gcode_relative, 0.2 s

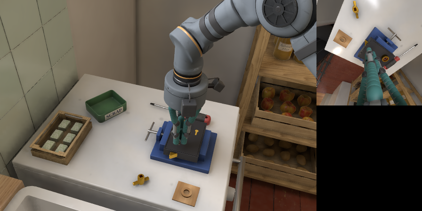R 481 -360 91, -1 0 -100, 98 -18 -1, 8. Camera 395 221 714, 19 -73 -66, -96 -28 4

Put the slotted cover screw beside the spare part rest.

G91 G1 X5.2 Y18.7 Z3.1 A-0.1 B-0.1 C-14.6 S5.8
